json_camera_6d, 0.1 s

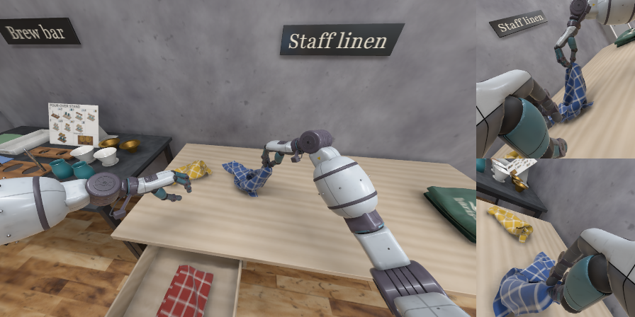R 145 29 754, -16 69 71, -65 -61 45, 0, tips 17 55 150, 32 67 154, 5 68 154. L -228 141 652, 40 54 74, -69 71 -14, 28, tips 21 -34 153, 30 -82 155, 6 -82 154. Base. Head 9 35. Camera 1464, 0 -81 -58
{"right": {"position": [0.145, 0.029, 0.754], "rotation": [-0.743, 0.391, -0.543, -0.651, -0.612, 0.449], "gripper": 0.000, "thumb": [0.017, 0.055, 0.150], "index": [0.032, 0.067, 0.154], "middle": [0.005, 0.068, 0.154]}, "left": {"position": [-0.228, 0.141, 0.652], "rotation": [0.598, 0.457, -0.659, -0.693, 0.708, -0.137], "gripper": 0.028, "thumb": [0.021, -0.034, 0.153], "index": [0.030, -0.082, 0.155], "middle": [0.006, -0.082, 0.154]}, "base": [0.000, 0.000, 0.000], "head": [0.149, 0.619]}

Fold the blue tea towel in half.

{"right": {"position": [0.148, 0.018, 0.730], "rotation": [-0.737, 0.393, -0.550, -0.651, -0.632, 0.421], "gripper": 0.000, "thumb": [0.026, 0.085, 0.135], "index": [0.029, 0.044, 0.143], "middle": [0.007, 0.057, 0.148]}, "left": {"position": [-0.228, 0.141, 0.652], "rotation": [0.598, 0.457, -0.659, -0.693, 0.708, -0.138], "gripper": 0.028, "thumb": [0.021, -0.035, 0.153], "index": [0.030, -0.083, 0.154], "middle": [0.006, -0.082, 0.154]}, "base": [0.000, 0.000, 0.000], "head": [0.149, 0.619]}
